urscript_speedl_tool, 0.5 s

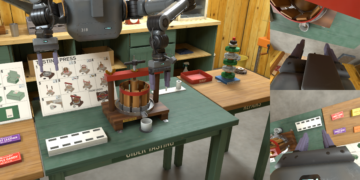R -346 394 1043, 12 94 -32, -94 0 -34, 48. L 122 526 1174, 6 99 -15, 89 2 46, 70. Base. Camera 1518, 0 42 91, 100 -1 0

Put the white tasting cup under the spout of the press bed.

speedl(in_tool([0.000, 0.000, 0.000, 0.00, 0.00, 0.00]), a=5) # right
rq_move(126) # right
speedl(in_tool([-0.005, 0.156, -0.219, 0.02, -0.27, 0.17]), a=5) # left
rq_move(66) # left
set_base([0.000, 0.000, 0.000])
